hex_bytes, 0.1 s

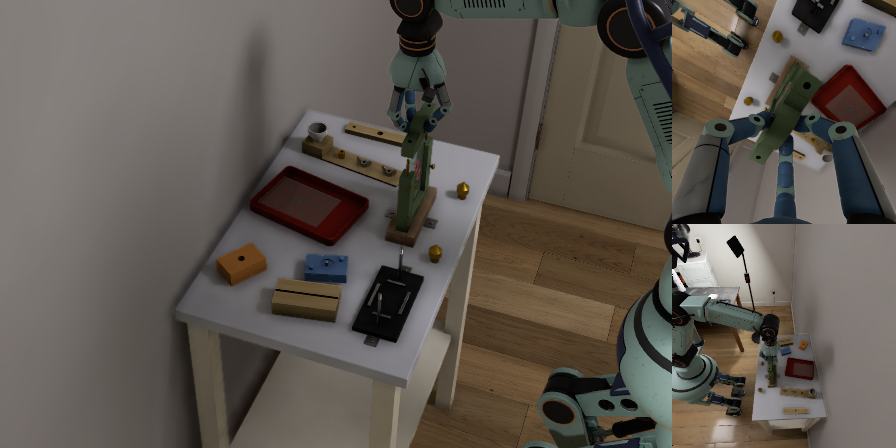R 155 1089 1445, 5 100 -2, -93 5 36, 22, tips 0 -23 146, 13 11 144, -13 11 144. Base. Camera 1315, 1 68 74, 100 -1 0

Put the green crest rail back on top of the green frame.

7FD7FD809800800800F37800800800800800800800800800800800800
